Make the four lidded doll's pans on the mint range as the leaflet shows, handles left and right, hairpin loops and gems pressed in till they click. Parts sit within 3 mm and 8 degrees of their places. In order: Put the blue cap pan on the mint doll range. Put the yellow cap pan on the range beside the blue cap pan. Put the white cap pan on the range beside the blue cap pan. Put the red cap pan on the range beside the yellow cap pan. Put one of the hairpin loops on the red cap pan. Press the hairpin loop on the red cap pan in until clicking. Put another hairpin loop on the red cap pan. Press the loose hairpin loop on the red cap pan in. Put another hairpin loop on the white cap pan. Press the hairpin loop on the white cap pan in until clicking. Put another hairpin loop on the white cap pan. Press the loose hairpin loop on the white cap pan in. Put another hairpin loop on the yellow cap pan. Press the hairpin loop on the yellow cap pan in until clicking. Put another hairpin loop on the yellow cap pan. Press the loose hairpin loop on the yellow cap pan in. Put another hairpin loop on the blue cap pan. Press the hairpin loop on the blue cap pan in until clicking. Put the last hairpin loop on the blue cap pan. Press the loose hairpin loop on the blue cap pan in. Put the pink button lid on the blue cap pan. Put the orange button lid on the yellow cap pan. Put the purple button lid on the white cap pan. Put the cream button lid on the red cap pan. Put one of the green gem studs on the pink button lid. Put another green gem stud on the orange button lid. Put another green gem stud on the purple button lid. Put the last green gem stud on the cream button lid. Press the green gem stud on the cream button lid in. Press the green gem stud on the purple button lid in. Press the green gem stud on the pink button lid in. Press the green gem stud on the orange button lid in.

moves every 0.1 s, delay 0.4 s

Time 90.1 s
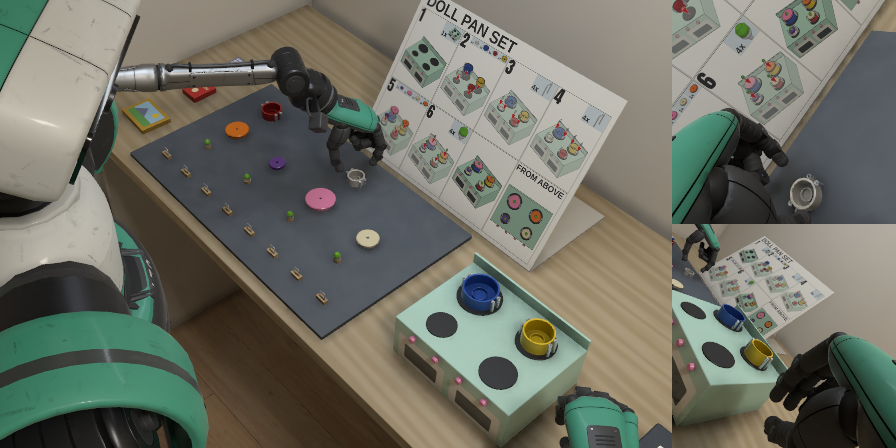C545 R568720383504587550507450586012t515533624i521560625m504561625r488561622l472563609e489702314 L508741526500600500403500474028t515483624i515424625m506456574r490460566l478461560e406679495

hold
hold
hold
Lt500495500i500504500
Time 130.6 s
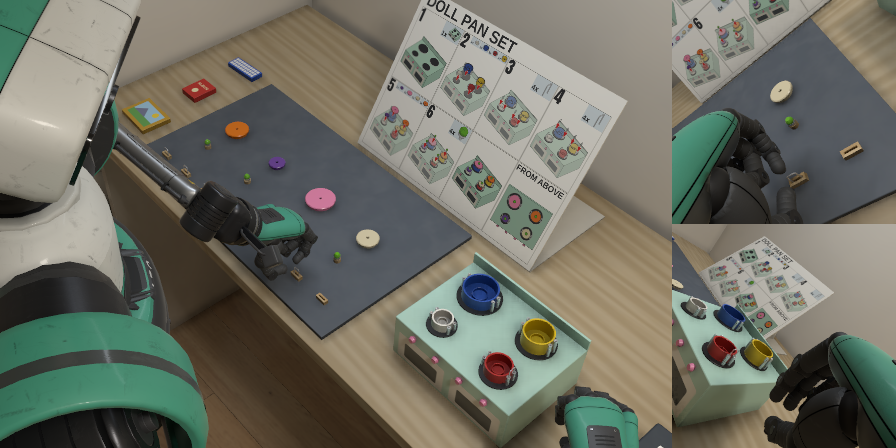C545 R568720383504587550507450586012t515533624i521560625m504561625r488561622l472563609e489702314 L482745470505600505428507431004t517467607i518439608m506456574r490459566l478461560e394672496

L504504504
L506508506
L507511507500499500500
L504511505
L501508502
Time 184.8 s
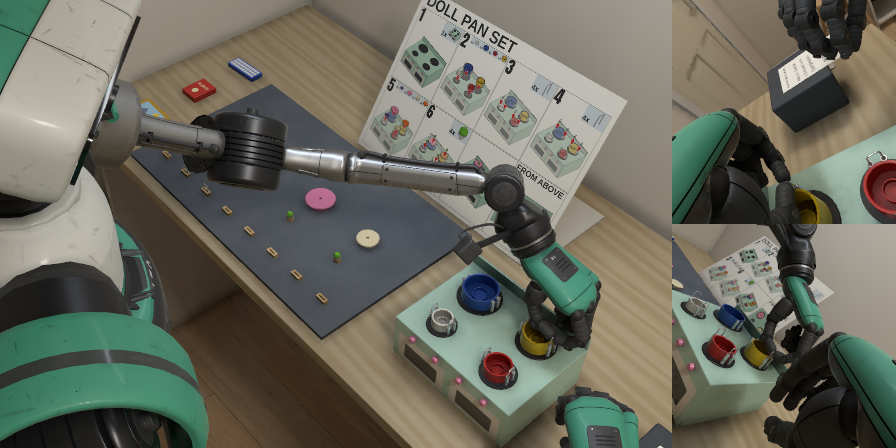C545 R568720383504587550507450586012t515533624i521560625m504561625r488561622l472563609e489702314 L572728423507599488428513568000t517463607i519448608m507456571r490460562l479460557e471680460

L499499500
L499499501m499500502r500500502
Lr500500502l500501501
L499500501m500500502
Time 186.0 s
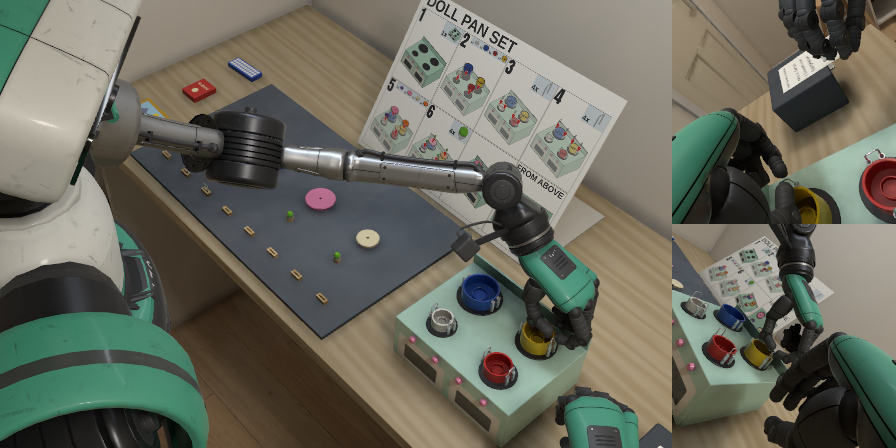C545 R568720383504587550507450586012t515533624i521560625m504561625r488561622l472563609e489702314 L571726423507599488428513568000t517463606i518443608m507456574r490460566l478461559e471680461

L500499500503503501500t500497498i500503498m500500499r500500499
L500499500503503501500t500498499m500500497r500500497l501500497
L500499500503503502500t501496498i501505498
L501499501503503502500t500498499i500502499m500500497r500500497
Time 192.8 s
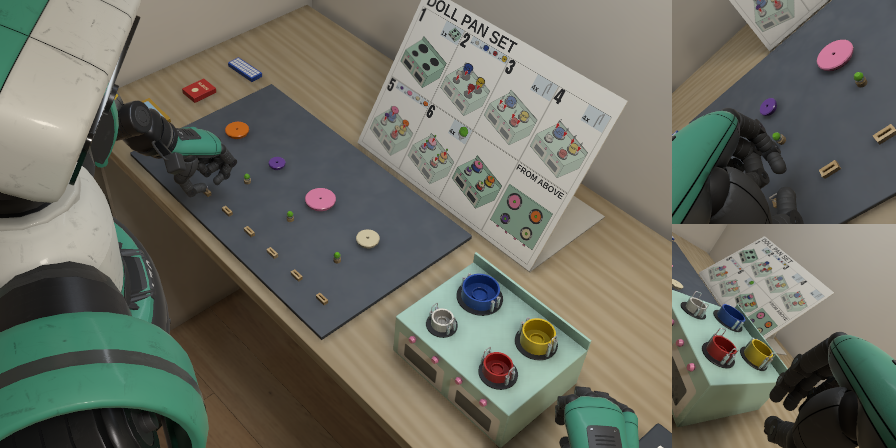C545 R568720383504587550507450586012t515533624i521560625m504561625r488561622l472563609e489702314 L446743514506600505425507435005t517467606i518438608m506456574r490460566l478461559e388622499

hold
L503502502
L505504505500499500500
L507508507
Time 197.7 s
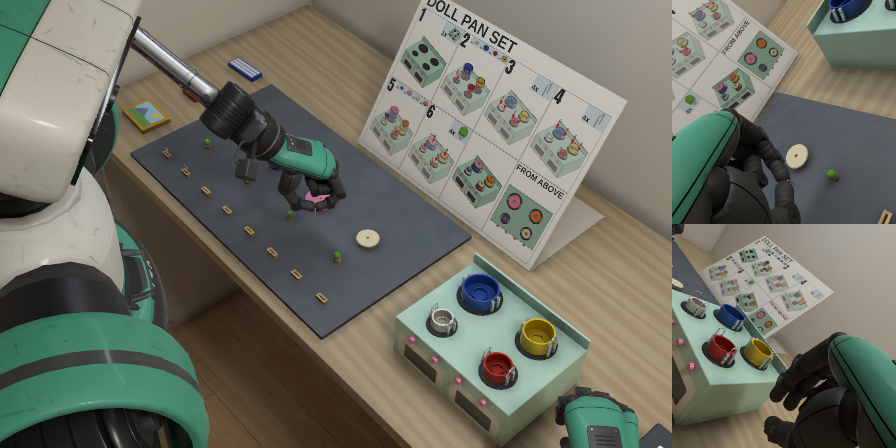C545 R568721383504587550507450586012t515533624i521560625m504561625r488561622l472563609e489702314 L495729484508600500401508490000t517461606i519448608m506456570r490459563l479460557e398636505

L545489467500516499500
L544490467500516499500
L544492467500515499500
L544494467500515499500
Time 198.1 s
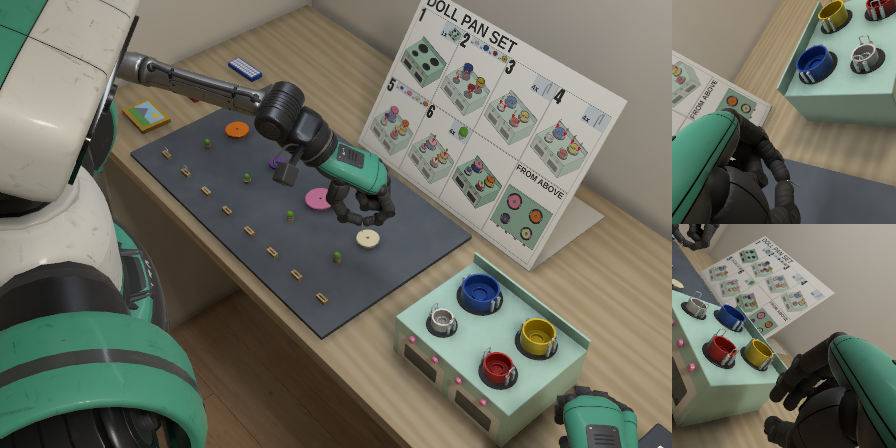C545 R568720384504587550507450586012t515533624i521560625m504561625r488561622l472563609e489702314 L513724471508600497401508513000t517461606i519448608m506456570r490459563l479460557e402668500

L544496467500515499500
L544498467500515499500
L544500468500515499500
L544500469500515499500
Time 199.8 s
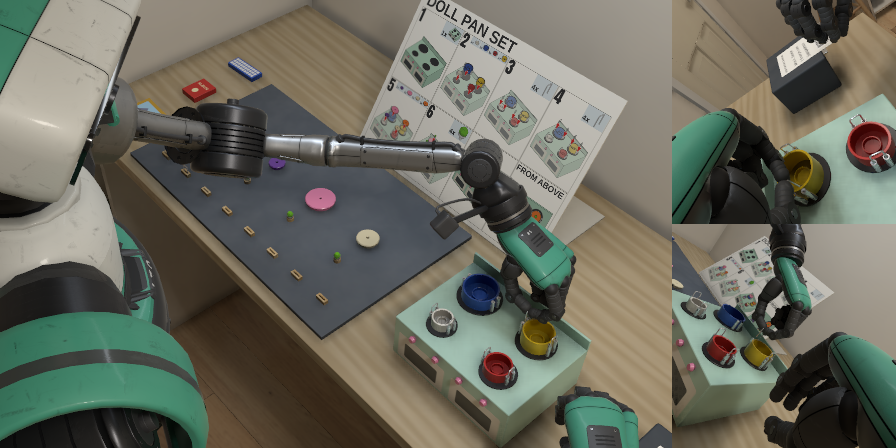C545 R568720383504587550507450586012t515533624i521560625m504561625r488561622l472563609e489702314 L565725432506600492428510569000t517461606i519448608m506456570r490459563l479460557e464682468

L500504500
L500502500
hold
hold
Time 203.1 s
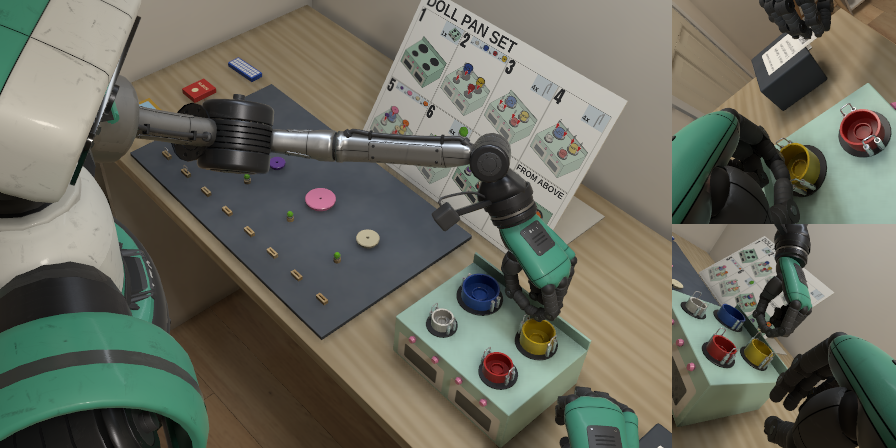C545 R568720383504587550507450586012t515533624i521560625m504561625r488561622l472563609e489702314 L564725433502600497434503575000t518459606i520448608m506456571r491459563l479461557e467680468

hold
hold
L500502501
L500505501
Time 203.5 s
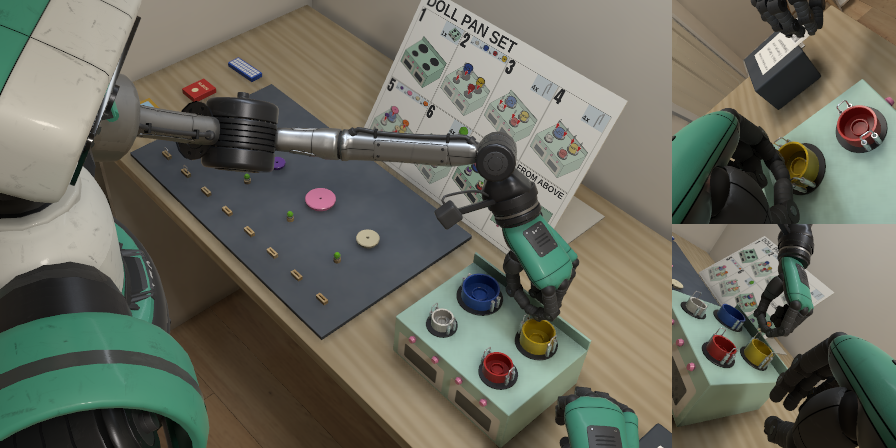C545 R568720383504587550507450586012t515533624i521560625m504561625r488561622l472563609e489702314 L564725434500600500437500578000t517459606i519448608m506456568r490459561l479460555e469678467

L500506501t500499499
L500505500
L499507501
L499509501i500501500
L499511502
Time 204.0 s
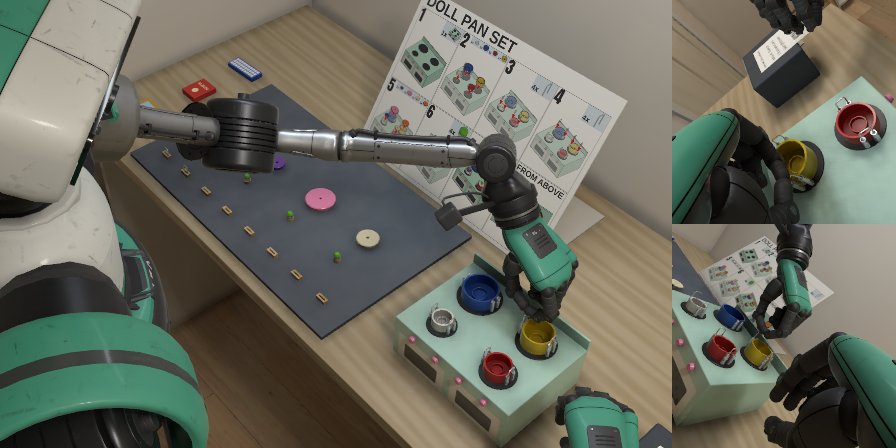C545 R568720383504587550507450586012t515533624i521560625m504561625r488561622l472563609e489702314 L564726434500600500437500578000t517460606i519448608m506456568r490459561l479460555e469678466

L499512502i500500501
hold
hold
hold
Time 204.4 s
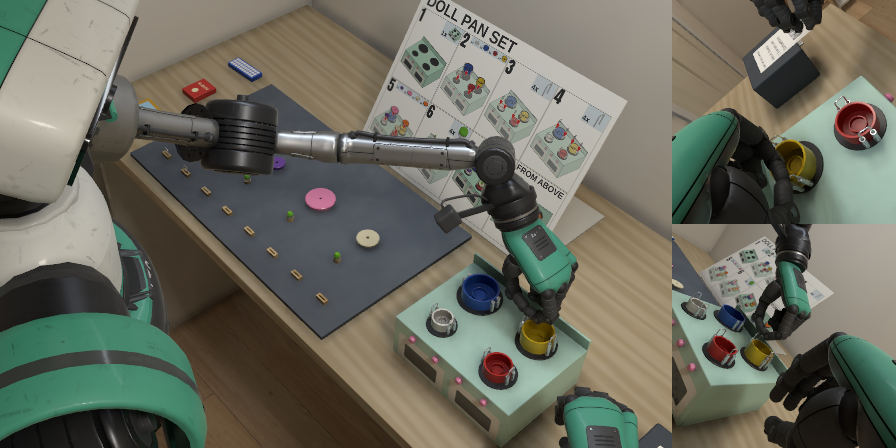C545 R568720383504587550507450586012t515533624i521560625m504561625r488561622l472563609e489702314 L564727434501600499437501578000t517460605i520449606m506456568r490459561l479460555e469679466

Lt500499500
L499506502i500500502
L499501501
L499496501
L499493500
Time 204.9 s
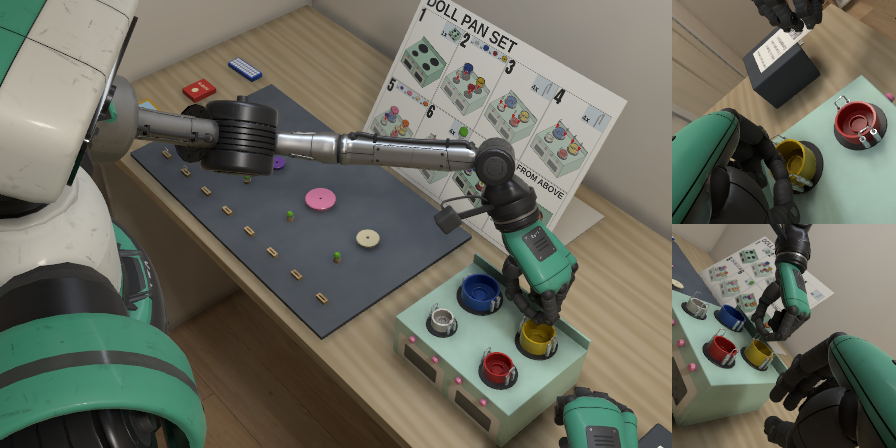C545 R568720383504587550507450586012t515533624i521560625m504561625r488561622l472563609e489702314 L564727434501600499437502578000t517460605i520449605m506456568r490459561l479460555e469679466

L499493500
Li500501499
L500499500
hold
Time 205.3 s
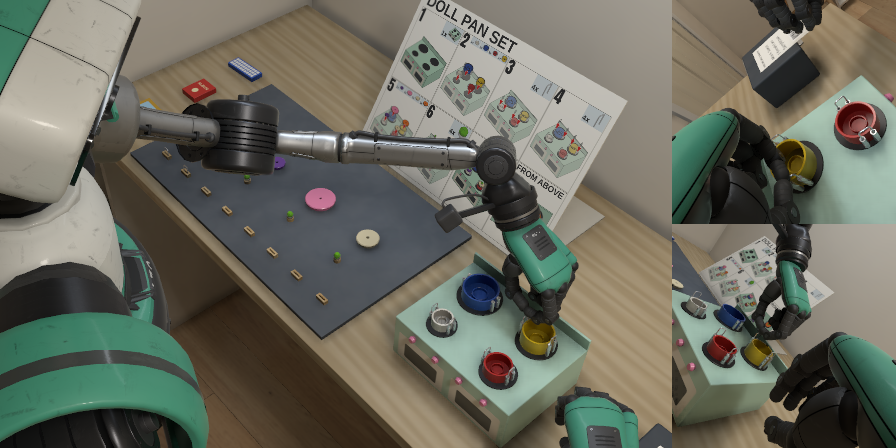C545 R568721383504587550507450586012t515533624i521560625m504561625r488561622l472563609e489702314 L564726434500600499437500578000t517461605i520448607m506456568r490459561l479460555e469679466

L500499500t500498500
L498495502500498500500t500501500i499498500m500500501r500500501l500500501
L494492505500496500500t500505501i499494501m500500502r500500502l500500502
L483494511500493499500t500508502i499491501r500499503l500500503
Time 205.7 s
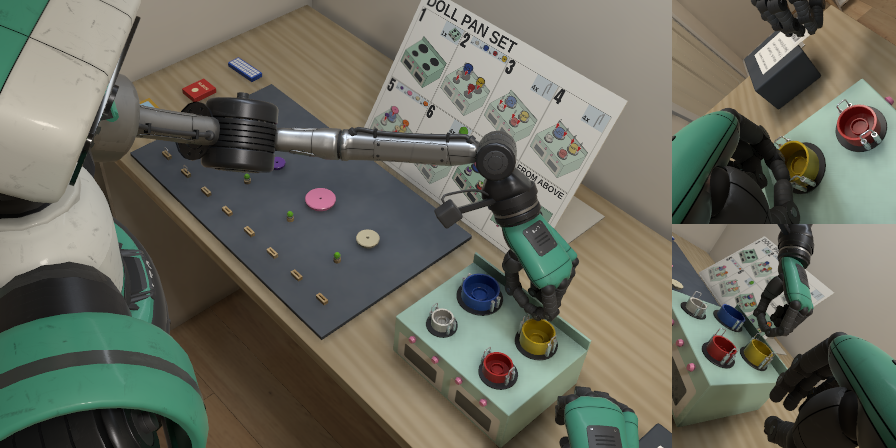C545 R568720383504587550507450586012t515533624i521560625m504561625r488561622l472563609e489702314 L564725434500600500437500578000t517460605i520448607m506456568r490459561l479460555e469678467

L473498519500490499500t500506501m500500502r500500503l500500502
L464499526500487500500i499495500m500500502l500500502e458509534
L458500530499486500500m500500502
L456500532499485500500i500500499m500500502r500501501l500501501
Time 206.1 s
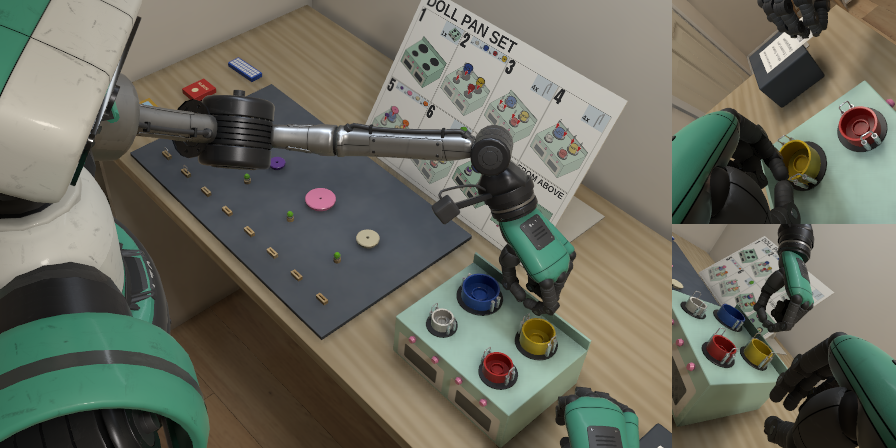C545 R568721383504587550507450586012t515533624i521560625m504561625r488561622l472563609e489702314 L561722436501600500432501574000t517464606i519443608m506456570r490459563l478460557e464680471

L456501532499485500500i500501500m500500502
L456502532500485500500m500500502r500501501
L456504532500484500500l501500501
L456506533500484500500
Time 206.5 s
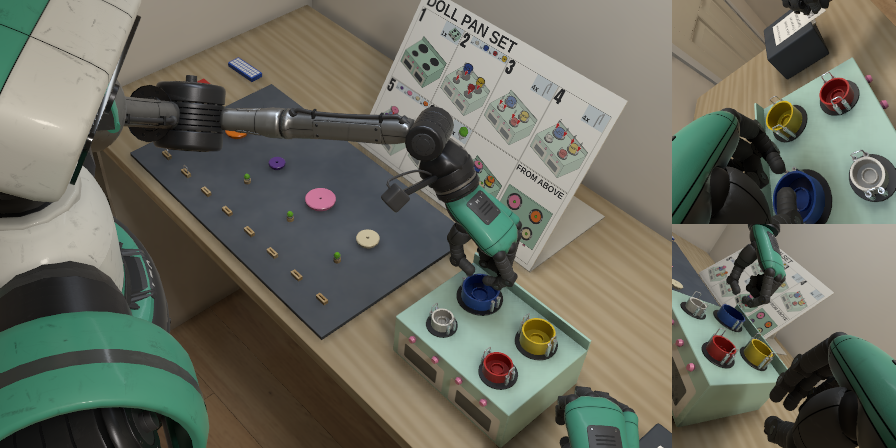C545 R568720383504587550507450586012t515533624i521560625m504561625r488561622l472563609e489702314 L546722447502600500420501560005t517467607i518438608m506456572r490459565l478460559e450683482

L456508533499485500500
L456509532499485500500
L456510531500484500500
L456510531500484500500
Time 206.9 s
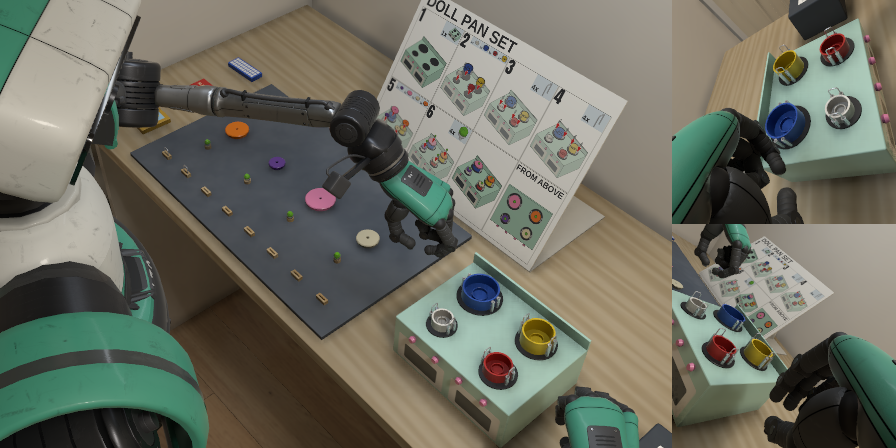C545 R568720383504587550507450586012t515533624i521560625m504561625r488561622l472563609e489702314 L527723461503600501408503540005t517468607i518439608m506457574r490460566l479461559e426681493

L456510532500485500500
L457510531500485500500
Re500500500 L457510530500485500500e497428505
L456510529499485501500e498442499
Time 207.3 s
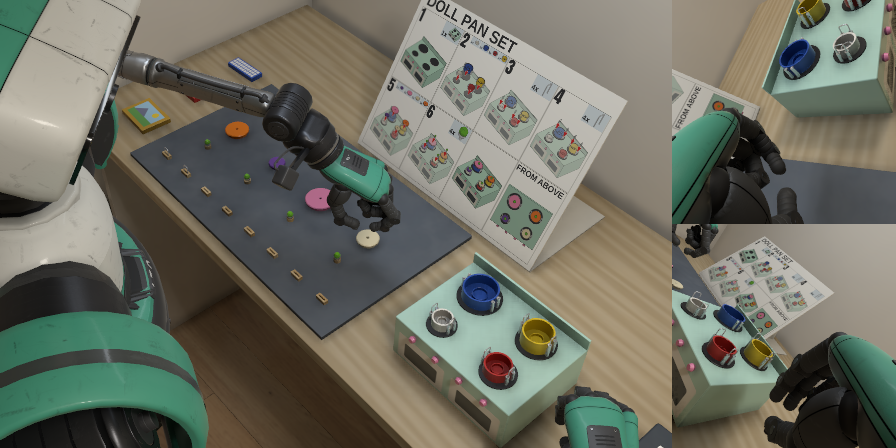C545 R568720383504587550507450586012t515533624i521560625m504561625r488561622l472563609e489702314 L508727474504600501402504517005t517468607i518439608m506457574r490460566l479461560e404668501

L455509530499485501500
L455510531499484500500
L455510531500484500500
L455511531500484501500
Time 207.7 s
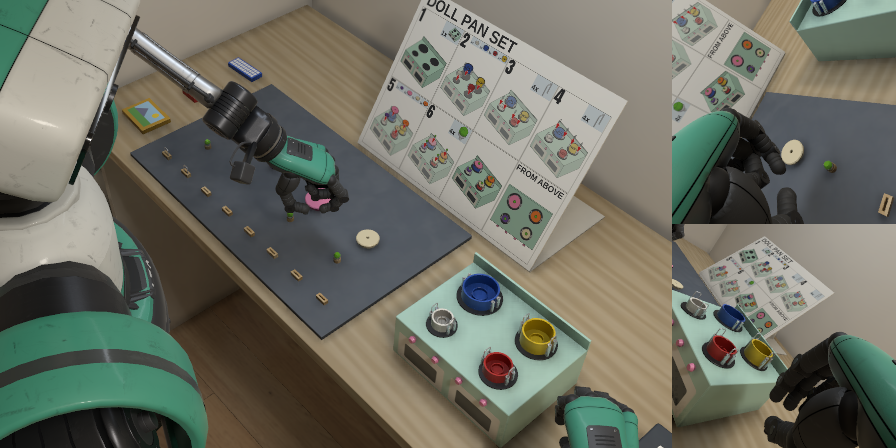C545 R568720383504587550507450586012t515533624i521560625m504561625r488561622l472563609e489702314 L489732488505600503400505495005t517468607i518439608m506457574r490460566l479461560e397639505

L456511531500484501500
L456511531500485500500
L456510531500485500500
L455510531500484500500
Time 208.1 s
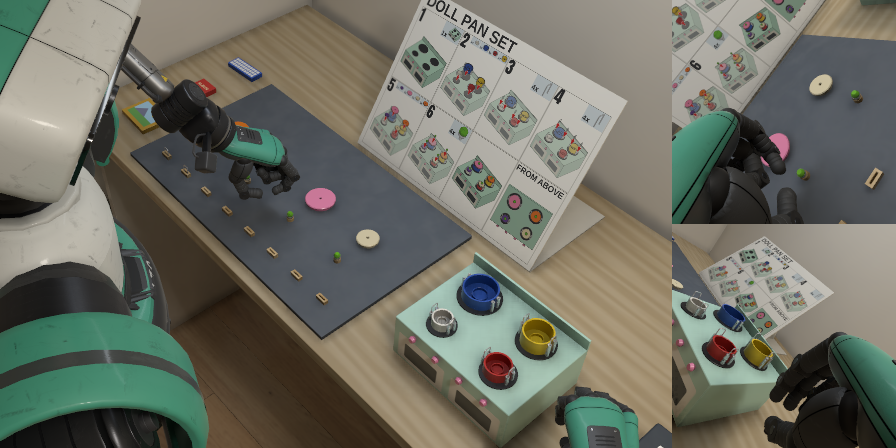C545 R568720383504587550507450586012t515533624i521560625m504561625r488561622l472563609e489702314 L470736501505600503404506471005t517468607i518439608m506457574r490460566l479461560e391626501

L456510530500484500500
L459510529500485500500
L463509526500487500500e491501495
L473506519501490500500
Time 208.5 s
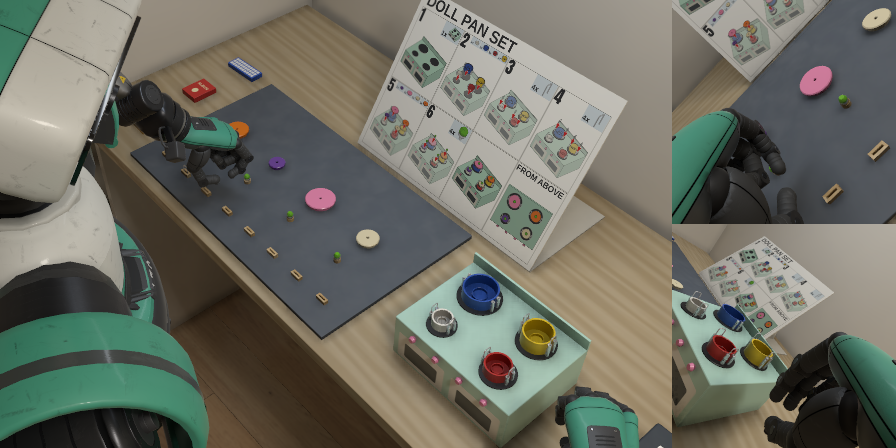C545 R568720383504587550507450586012t515533624i521560625m504561625r488561622l472563609e489702314 L452740515505600504414506450005t517468607i518439608m506457574r490460566l479461560e382624497

L483503512501494500500
L492501506
L498500502500499501500
L500500500
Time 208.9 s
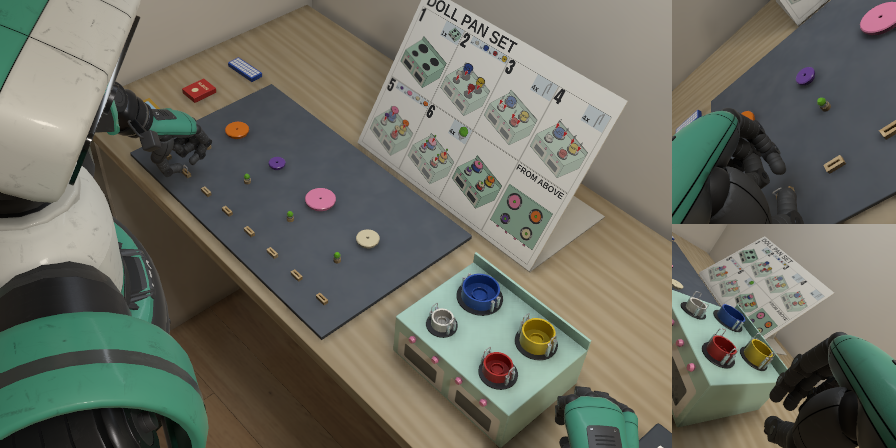C545 R568720383504587550507450586012t515533624i521560625m504561625r488561622l472563609e489702314 L435744527506600504426507433005t517468607i518439608m506457574r490460566l479461560e376625494

hold
hold
L502502501
L504505503
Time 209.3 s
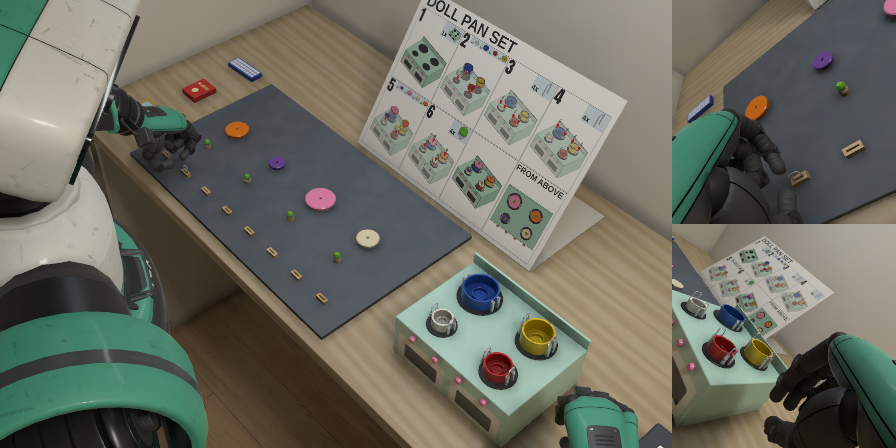C545 R568720383504587550507450586012t515533624i521560625m504561625r488561622l472563609e489702314 L432745529505600505429507430005t517468607i518439608m506457574r490460566l479461560e375625493

L506509506
L507511507500499500500
L505511505
L502508502
L500504500
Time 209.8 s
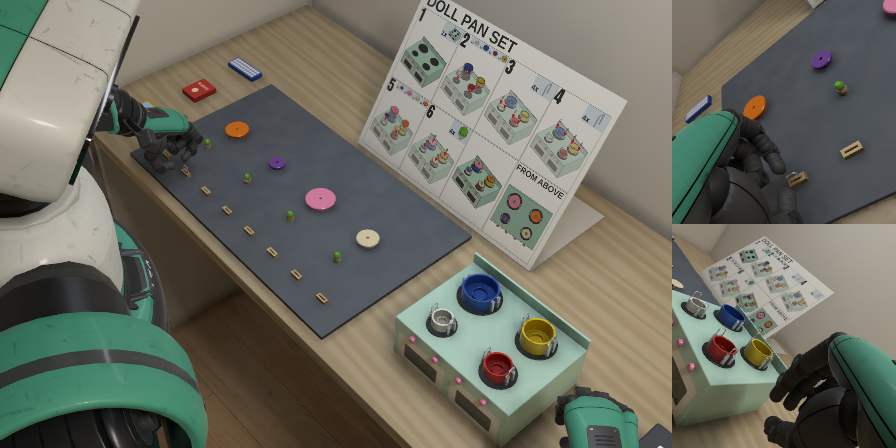C545 R568720383504587550507450586012t515533624i521560625m504561625r488561622l472563609e489702314 L433746530505600505429507430005t517468607i518439608m506457574r490460566l479461560e377627495

hold
hold
Lt500497500i500503500
Lt500495500i501505500
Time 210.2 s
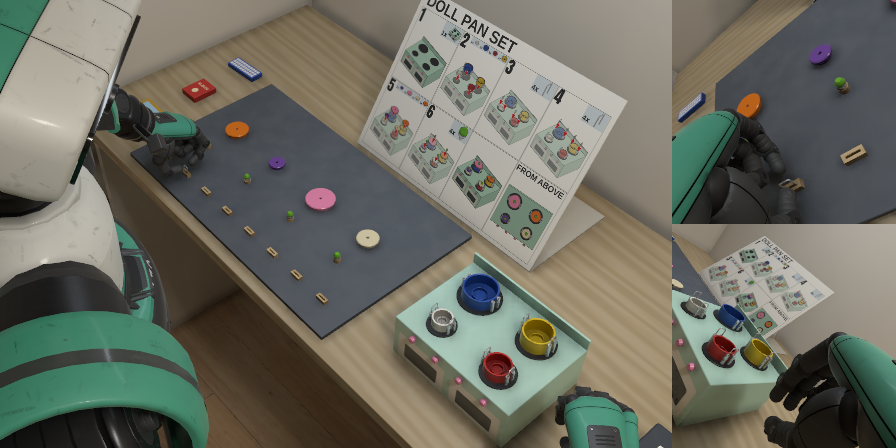C545 R568720383504587550507450586012t515533624i521560625m504561625r488561622l472563609e489702314 L435750532505600505429507430005t517468607i518439608m506457574r490460566l479461560e379630497

Li501505500
Li501505500
Li500505500
Lt500499500i500505500
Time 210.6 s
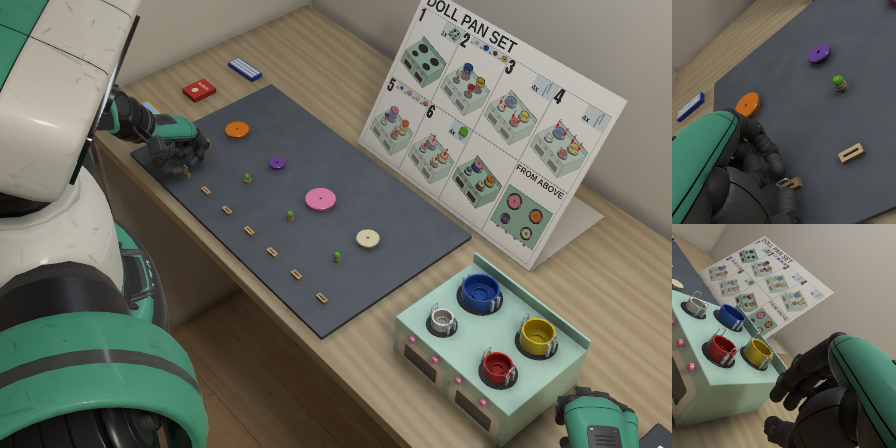C545 R568720383504587550507450586012t515533624i521560625m504561625r488561622l472563609e489702314 L435751532505600505429507430003t517466607i518440608m506457574r490460566l479461560e379630497

Lt500498499
Lt500496499
Lt500499499i500502498
Lm500500498r500500499l500500498
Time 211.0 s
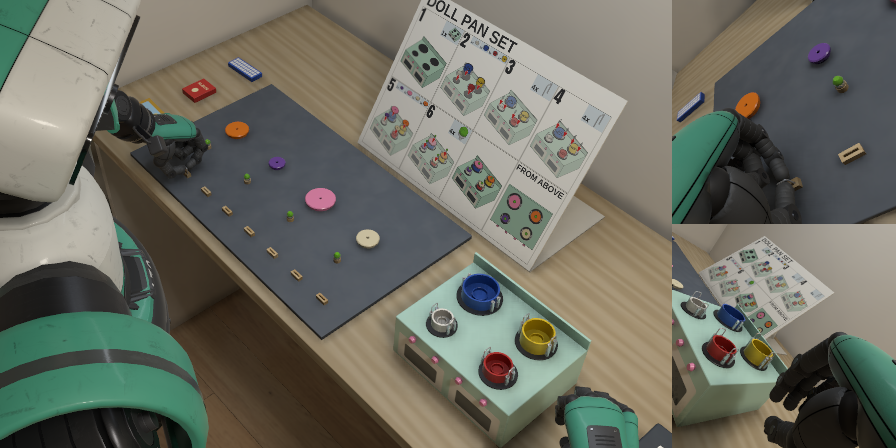C545 R568720383504587550507450586012t515533624i521560625m504561625r488561622l472563609e489702314 L435751532505600505429507430000t517463607i519446608m506457574r490460566l479461560e379630497

Lr500499498
Lm500500497l500500497
Lr500500498
hold
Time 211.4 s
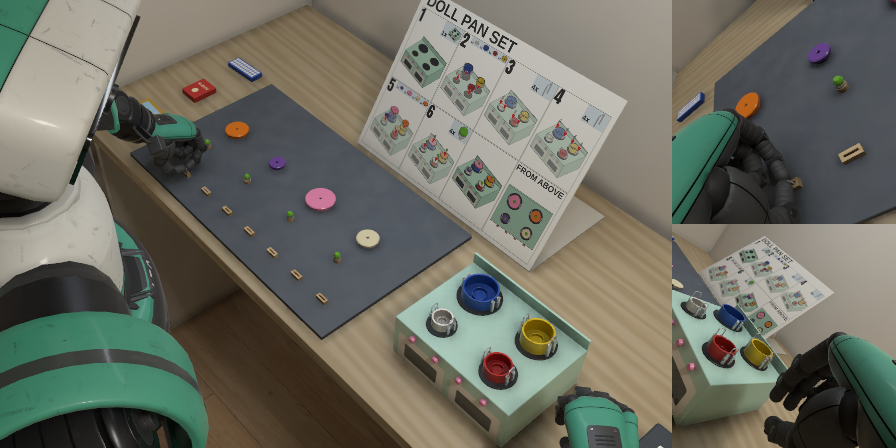C545 R568720383504587550507450586012t515533624i521560625m504561625r488561622l472563609e489702314 L435751532505600505429507430000t517461606i519448608m506457574r490460566l479461560e379630497

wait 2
Le494504497
Le489507494
L500499500e489507494
L500499500e488507493
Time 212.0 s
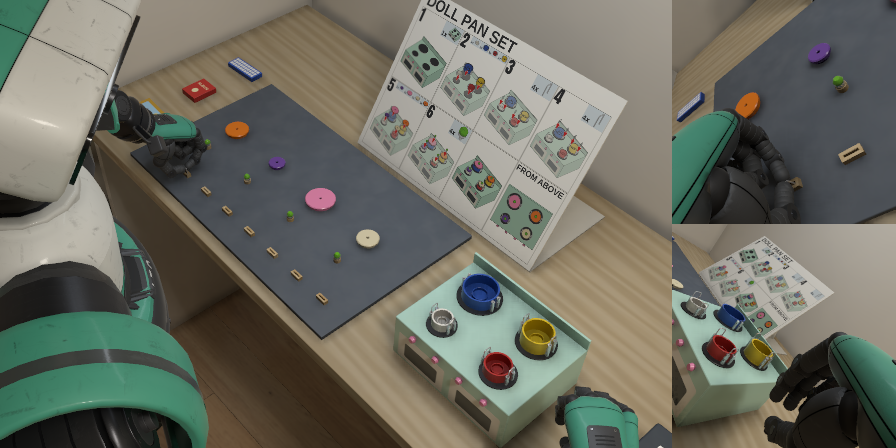C545 R568720383504587550507450586012t515533624i521560625m504561625r488561622l472563609e489702314 L435751532505600505429507430000t517462606i519448608m507456571r490460563l479461557e379630497

Le490507494
Le489508493
hold
L500499500500501499500e492508494
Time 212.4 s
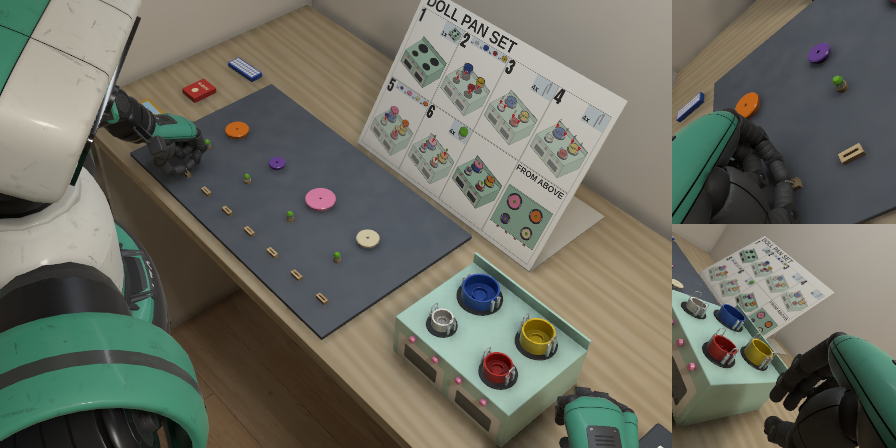C545 R568721383504587550507450586012t515533624i521560625m504561625r488561622l472563609e489702314 L435751532505600505429507430000t517462606i519448608m507456571r490460563l479461557e376632495

L500499500e489507492
L501494500e494502495
L501488499500501500500e497492497
L504481497500505500500
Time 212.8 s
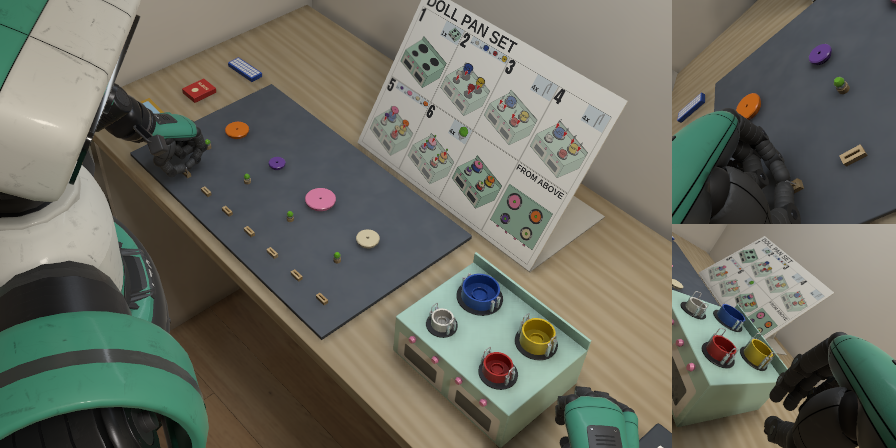C545 R568720383504587550507450586012t515533624i521560625m504561625r488561622l472563609e489702314 L435751532505600505429507430000t517462606i519448608m507456571r490460563l479461557e371636492

L510475493500509500500
L522478483500512500500
L534483475500514499500
L541487470499516499500
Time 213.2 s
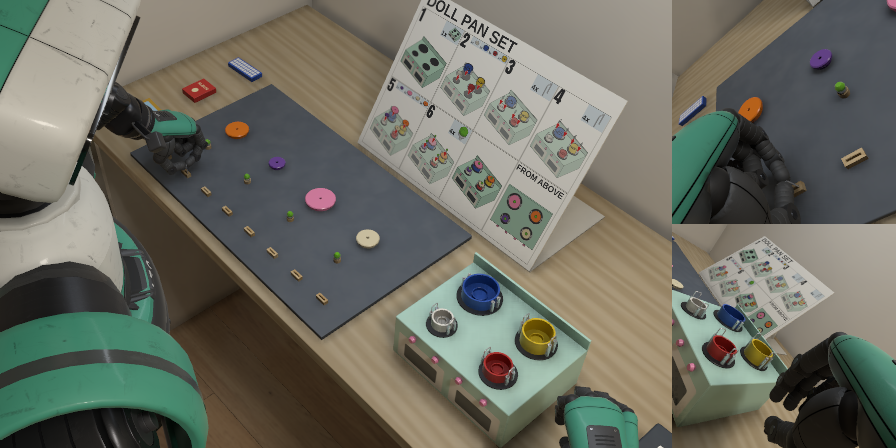C545 R568721383504587550507450586012t515533624i521560625m504561625r488561622l472563609e489702314 L435748532505600505428507430000t517462606i519448608m507456571r490460563l479461557e369635490

L543489468499516499500
L544490467499515499500
L545490467500515499500
L545490467500515500500
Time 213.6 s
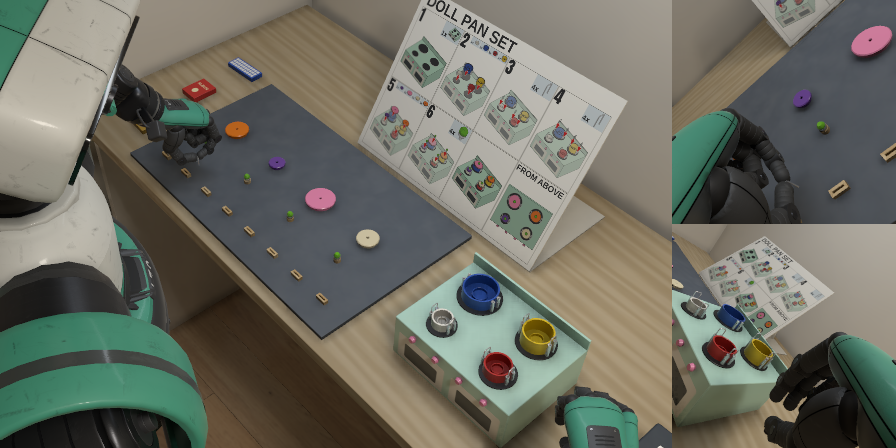C545 R568720383504587550507450586012t515533624i521560625m504561625r488561622l472563609e489702314 L444739525506600504418508444000t517462606i519448608m507457571r490460563l479461557e371628491

L544489468499516499500
L544489468499516499500
L545488468500515499500
L545489468500515499500
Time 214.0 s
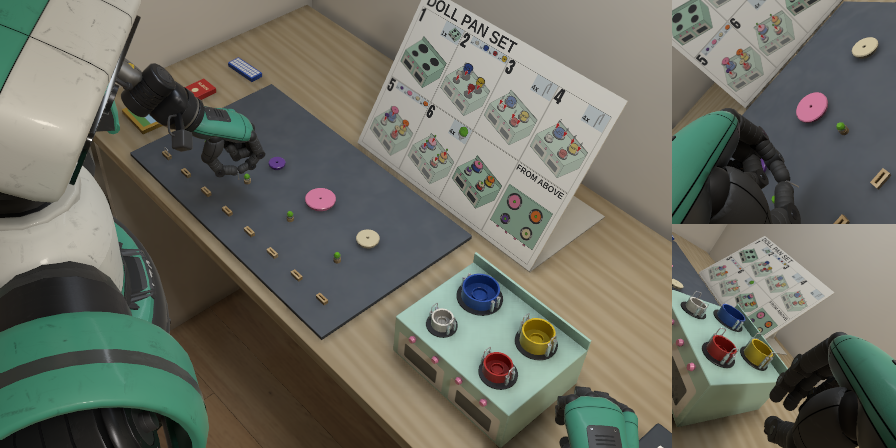C545 R568720383504587550507450586012t515533624i521560625m504561625r488561622l472563609e489702314 L465734509507600502406508467000t517462606i519448608m507457571r490460563l479461557e383626498

L546489469500515498500
L547488470500514498500
L546488471500514499500
L544488470500515499500
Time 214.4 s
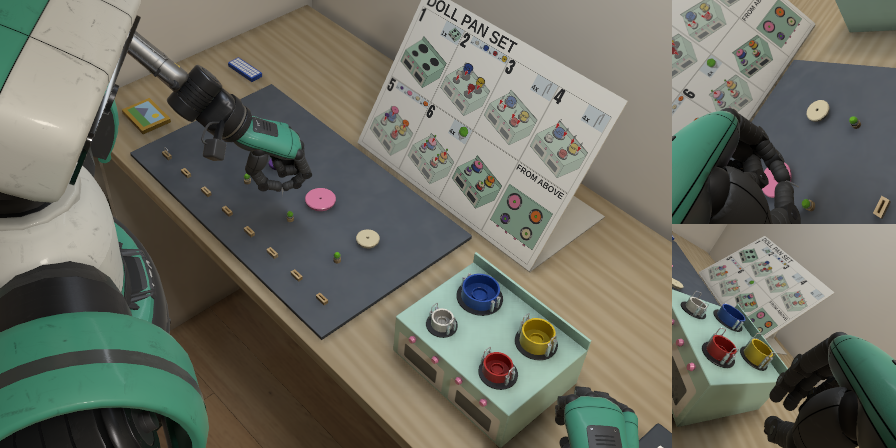C545 R568720383504587550507450586012t515533624i521560625m504561625r488561622l472563609e489702314 L484730495507600500401507490000t517462606i519448608m507457571r490460563l479461557e395630503

L545488467500517498500
L546489465500517499500
L546490465500516499500
L545491466500515499500
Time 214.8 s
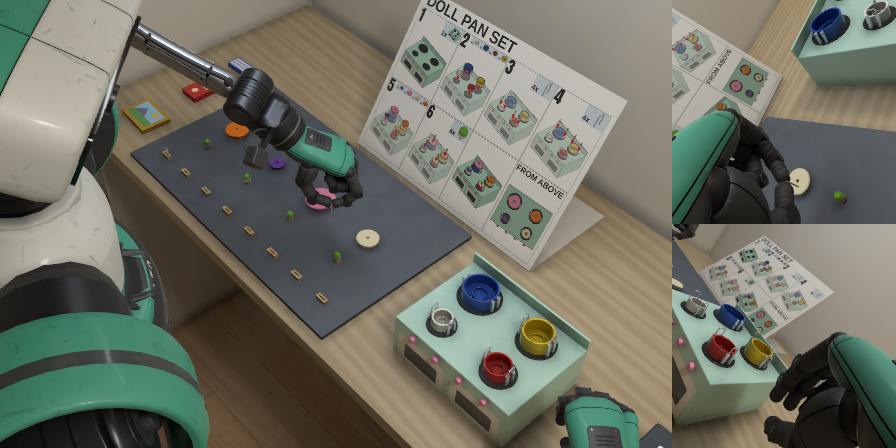C545 R568721383504587550507450586012t515533624i521560625m504561625r488561622l472563609e489702314 L501726483507600498401507509000t517462606i519448608m507457571r490460563l479461557e396651504

L544492466500515499500
L545494466500515499500
L545496466500515499500
L544498467500515499500
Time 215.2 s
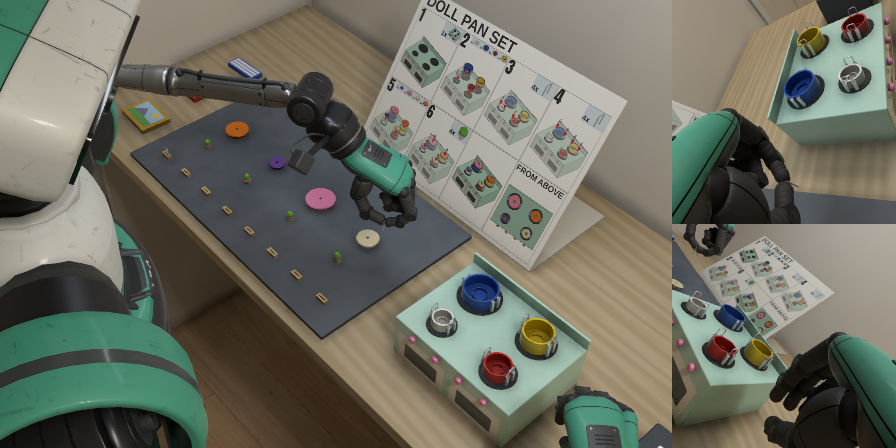C545 R568720383504587550507450586012t515533624i521560625m504561625r488561622l472563609e489702314 L521722468507600495406508533000t517462606i519448608m507457571r490460563l479461557e413677497

L540501470500514499500
L533507475500511499500
L524513482500508499500
L512516492
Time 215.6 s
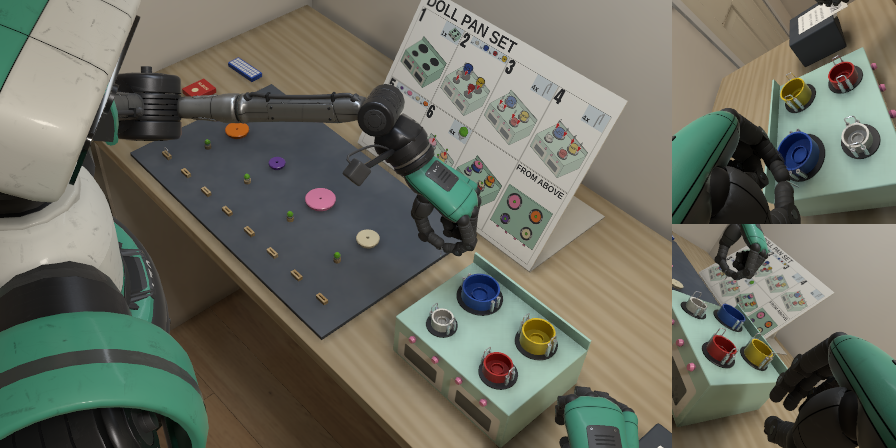C545 R568720383504587550507450586012t515533624i521560625m504561625r488561622l472563609e489702314 L540719454506600493416508554000t517462606i519448608m507457571r490460563l479461557e437685488

L503515498
L500509501500500499500
L500503501500500499500
hold
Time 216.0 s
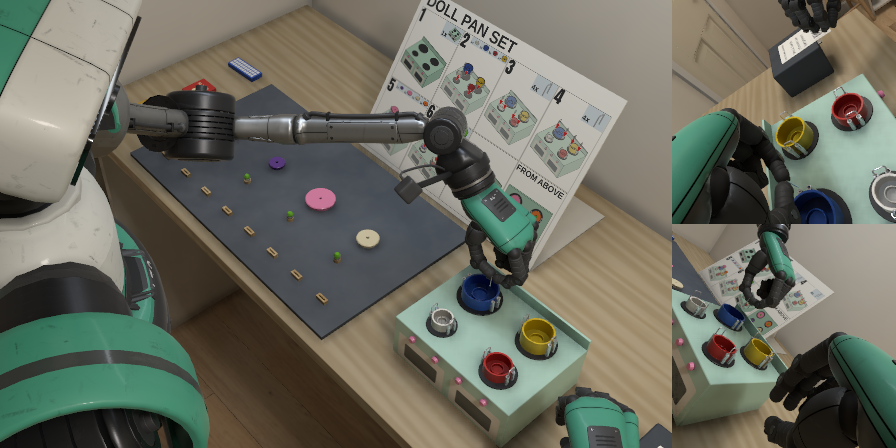C545 R568721383504587550507450586012t515533624i521560625m504561625r488561622l472563609e489702314 L555723442504600492428509569000t517462606i519448608m507456571r490460563l479461557e456684476

hold
L499500500501499500500
L499500500501499501500
L499501500501499501500
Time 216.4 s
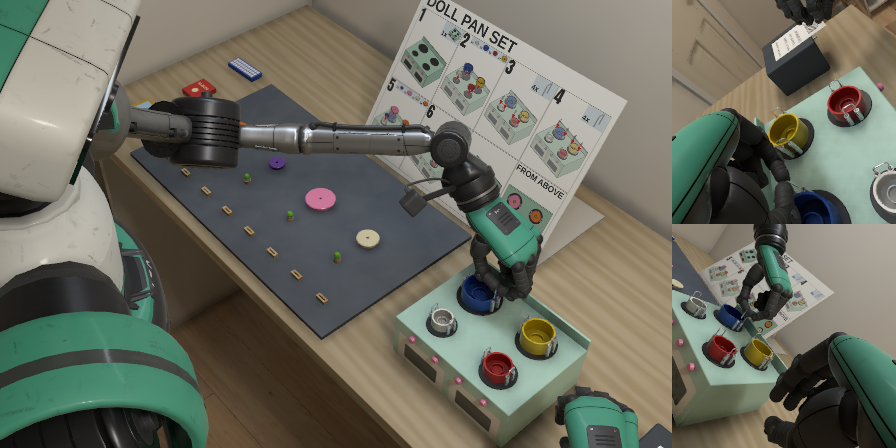C545 R568720383504587550507450586012t515533624i521560625m504561625r488561622l472563609e489702314 L556726442505600492428510569000t517462606i519448608m507457571r490460563l479461557e455685476

L500501500501499501500
L500501500502498501500
hold
L499502500501499501500
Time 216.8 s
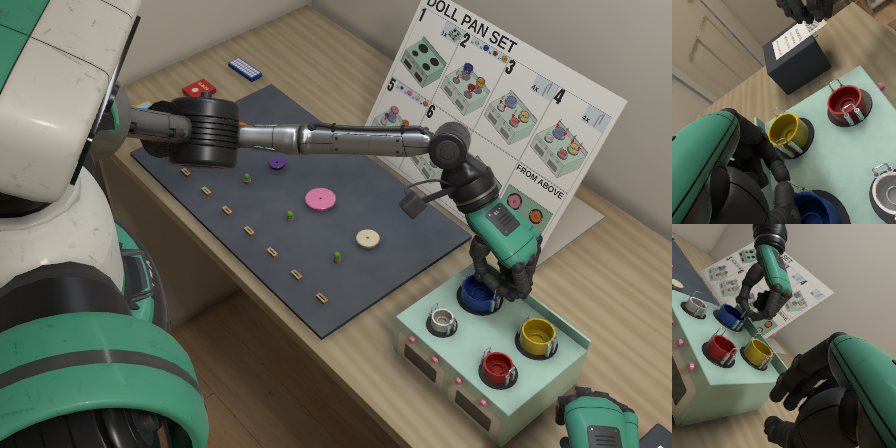C545 R568720383504587550507450586012t515533624i521560625m504561625r488561622l472563609e489702314 L556726442505600493427509568000t517462606i519448608m507457571r490460563l479461557e455685476

L499504500
L500505500
L500505500
hold
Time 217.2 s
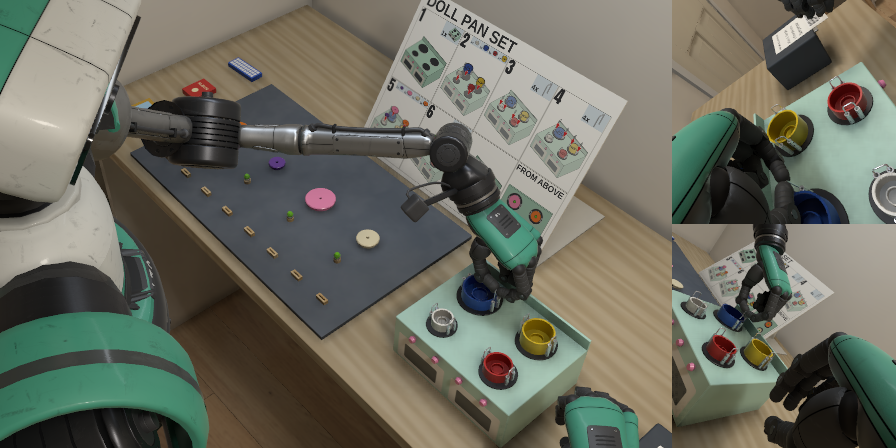C545 R568720383504587550507450586012t515533624i521560625m504561625r488561622l472563609e489702314 L556727442504600495426506567000t517462606i519448608m507457571r490460563l479461557e456685476

hold
hold
hold
Lt501499499i500501500
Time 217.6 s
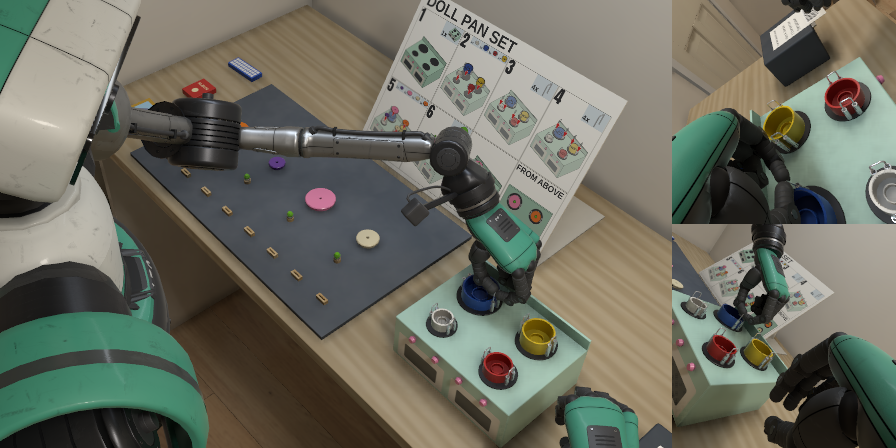C545 R568720383504587550507450586012t515533624i521560625m504561625r488561622l472563609e489702314 L556729442503600495425505566000t517462606i519448608m507457571r490460563l479461557e456685475

Lt500499500
Lt500501500i500499500
Lt500502500
Lt500503500i500498500
Li500498500
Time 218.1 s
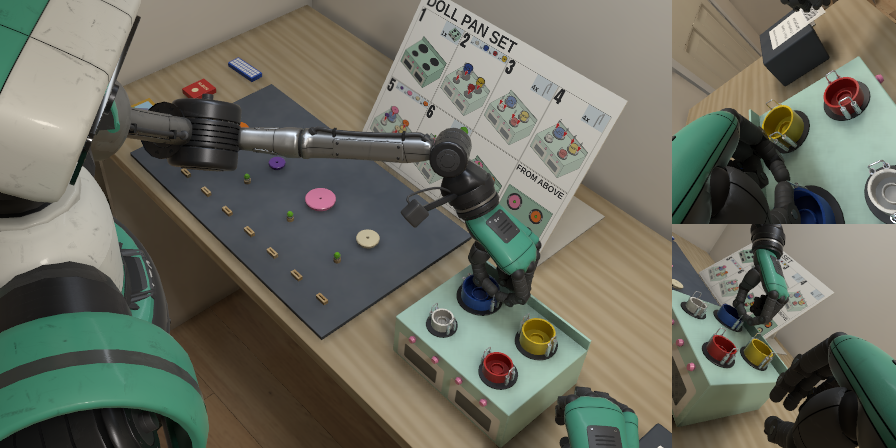C545 R568720383504587550507450586012t515533624i521560625m504561625r488561622l472563609e489702314 L556729442503600495425505566000t517462606i519448608m507457571r490460563l479461557e456685475

Lt500501500i499496500m500500501r500500501l500500501
Lt500499500m500500502r500500502l500500502
Lt500498500
L499500500i500499500m500500502r500500502
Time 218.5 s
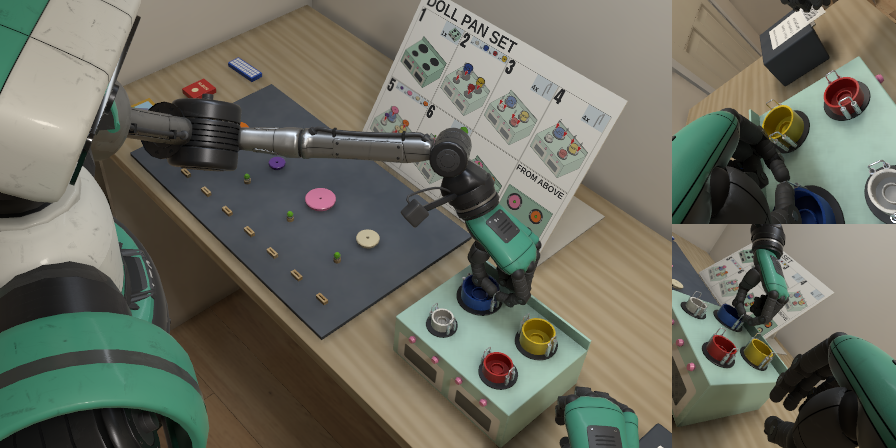C545 R568720383504587550507450586012t515533624i521560625m504561625r488561622l472563609e489702314 L556729442503600495425505566000t517464606i519447608m507457571r490460563l479461557e456685475

Li500499500l500500501
L499499501
L499499501m500500501
L499499501
